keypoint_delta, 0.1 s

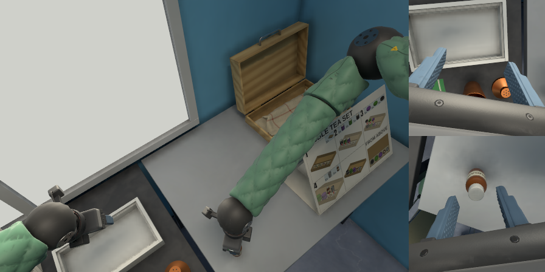R 9 850 255, 0 100 0, 28 0 96, 53. L -365 672 251, -10 94 33, 96 0 29, 81. Base. Camera 955, -8 78 62, 99 10 0

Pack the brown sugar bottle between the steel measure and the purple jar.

R502523498499500500500500500 L500500500 B500500500
